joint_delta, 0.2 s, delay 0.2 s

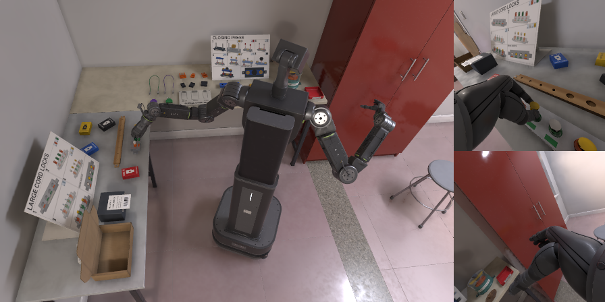R joints -29 34 72 128 91 -64 55, 346 -459 326, 66 68 -32, 72 -70 1, 81, tips 13 -10 103, 18 89 104, 3 90 105, -11 90 102, -24 88 86. L joints 19 28 113 93 -44 -67 59, -84 723 63, 6 44 -90, 99 -13 0, 4, tips 13 -26 105, 13 -48 106, 6 -37 56, -8 -35 50, -18 -34 45. Torso joints 755. Base. Camera -1031 -50 1309, 63 15 -77, 30 -95 6

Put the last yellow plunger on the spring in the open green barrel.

L473481525527615510402496t501493498i501508498m500500501r500500500l500500500
